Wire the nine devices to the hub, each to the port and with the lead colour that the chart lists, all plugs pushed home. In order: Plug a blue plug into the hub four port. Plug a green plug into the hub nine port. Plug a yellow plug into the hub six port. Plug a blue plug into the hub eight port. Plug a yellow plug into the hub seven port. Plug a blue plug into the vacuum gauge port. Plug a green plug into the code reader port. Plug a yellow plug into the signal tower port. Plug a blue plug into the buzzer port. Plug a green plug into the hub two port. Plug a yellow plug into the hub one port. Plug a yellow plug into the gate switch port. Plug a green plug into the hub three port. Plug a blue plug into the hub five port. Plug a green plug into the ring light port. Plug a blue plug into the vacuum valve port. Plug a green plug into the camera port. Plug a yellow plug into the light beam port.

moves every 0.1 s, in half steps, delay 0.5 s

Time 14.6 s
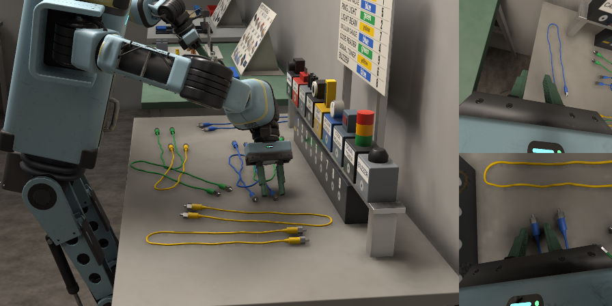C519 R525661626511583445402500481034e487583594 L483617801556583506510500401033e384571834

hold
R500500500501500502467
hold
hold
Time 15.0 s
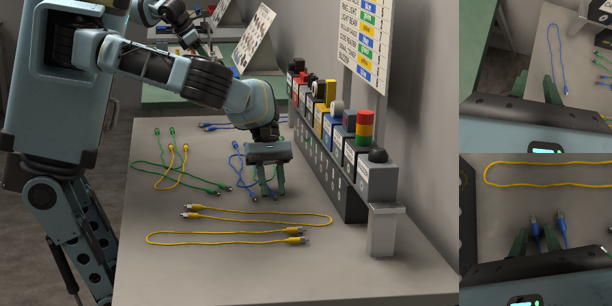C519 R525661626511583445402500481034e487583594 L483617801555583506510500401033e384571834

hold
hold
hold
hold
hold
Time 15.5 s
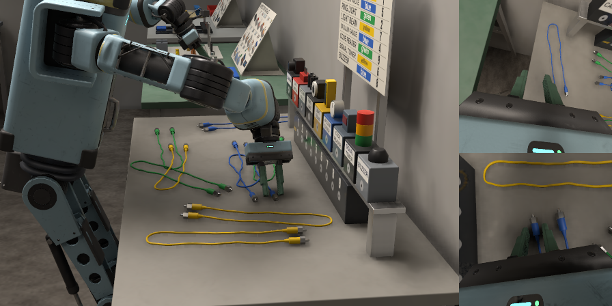C519 R525661626510583445402499481020e487583594 L483617801556583506510500401033e384571834

R500476500
R501450504500498500500
R501426519500486500500
R499422537500468500500
R499438563500446500500
R500462582500428500500e511468517
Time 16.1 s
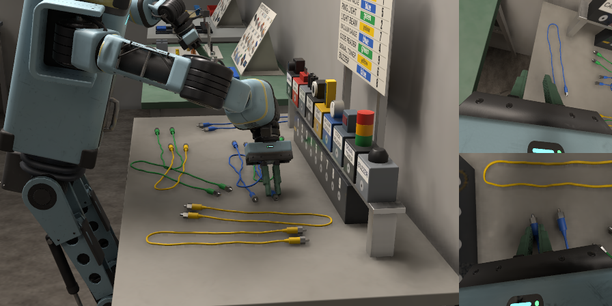C519 R525661626510583445402499481013e487583594 L483617801556583506510500401033e384571834

R501484591500420500500e512476521
R502494595501418502500e508484519
R501500594501418502500e507488517
R502504593501418502500e505490514
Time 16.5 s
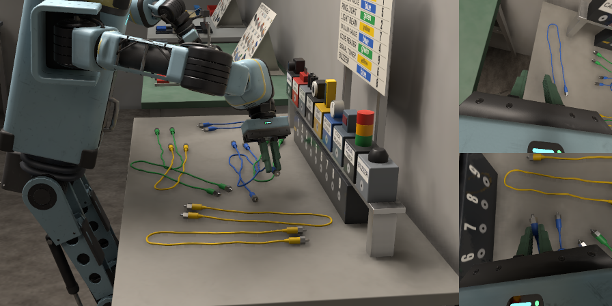C519 R526645632520583448407500464013e487576592 L483617801556583506510500401033e384571834

R511512594501420502500e505496514
R527516593503424501500e507498517
R544532569501442502500e508510519
R559540544500464500500e507520522
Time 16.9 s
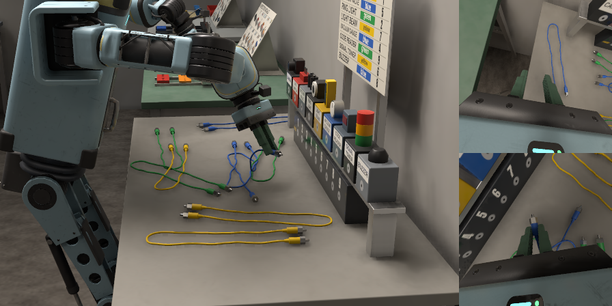C519 R525642652545583469444500417013e489571596 L483617801556583506510500401033e384571834

R556536522502484499500e505520521
R542530508
R523516499500500500500
hold
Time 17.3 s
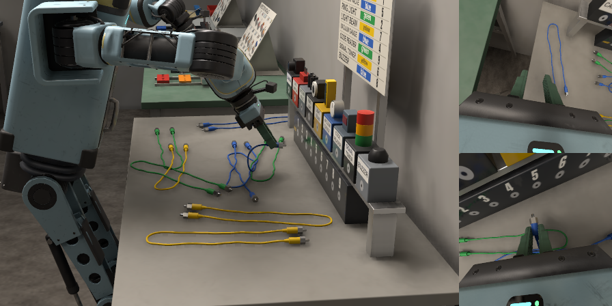C519 R529645671554584499498500400013e490569600 L483617801555583506510500401033e384570834

hold
hold
hold
hold
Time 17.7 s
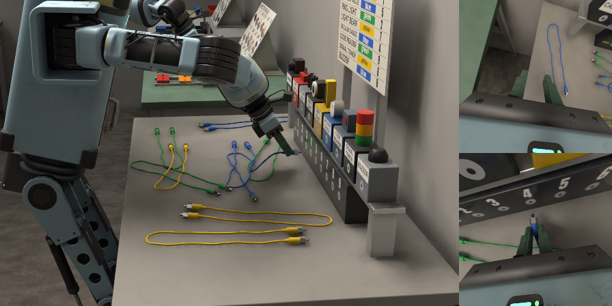C519 R540652676554584506510500401013e492573604 L483617801556583506510500401033e384571834

R517500500
R533500502
R528500503
R518498502
R513498501
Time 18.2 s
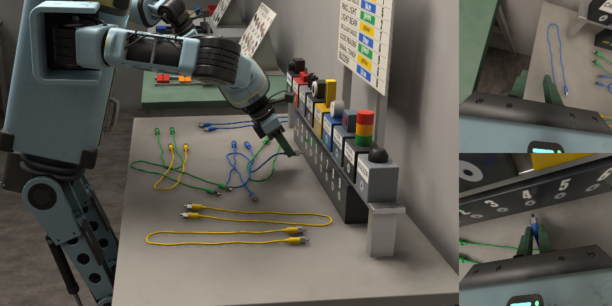C519 R540652676554584506510500401013e492573605 L483617801556583506510500401033e384571834

R513498501
R512500499
hold
hold
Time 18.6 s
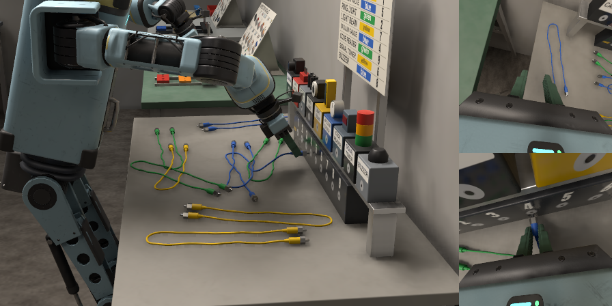C519 R545652676554584505510500400013e492574606 L483617801555583506510500401033e384571834

hold
R509500499
R514500500
R520498501
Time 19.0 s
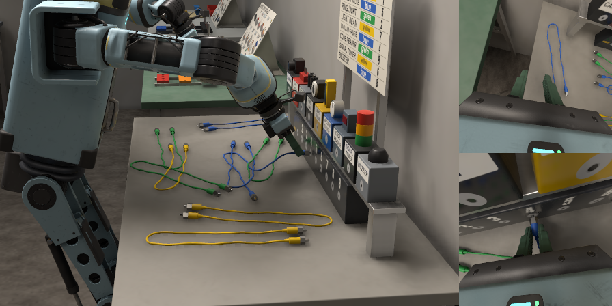C519 R546652677553584506510500401013e492574607 L483617801556583506510500401033e384571834

R524498500
R527498501
R522498500
R519498499
